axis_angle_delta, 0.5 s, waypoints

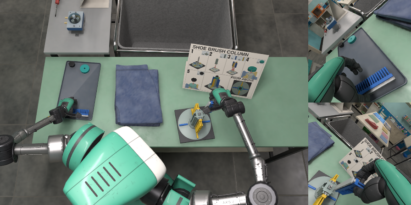R 507 -155 343, 0 1 -100, 79 61 1, 10, tips 14 34 124, 23 59 125, 5 59 125, -10 43 56, -22 42 51. L 193 510 63, 0 0 -100, -89 -45 0, 58, tips 15 -10 124, 24 -83 126, 6 -83 125, -10 -40 66, -21 -39 59. Base. Camera -36 -137 1531, 32 17 -93, 50 -86 1

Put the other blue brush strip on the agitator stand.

right position: 0.0 -0.1 -0.4; rotation: -0.84 0.11 -0.54 2.5; gripper: 0.0; thumb: 0.1 1.9 -0.7; index: -0.2 -1.1 -0.4; middle: 0.0 -1.0 -0.5; ring: 0.0 0.0 0.0; little: 0.0 0.0 0.0
left position: 0.4 0.1 -3.1; rotation: 0.00 0.04 -1.00 0.5; gripper: 5.4; thumb: 0.0 -0.3 0.0; index: 0.0 0.2 0.0; middle: 0.0 0.1 0.0; little: 0.0 0.0 0.0
base: 0.0 0.0 0.0
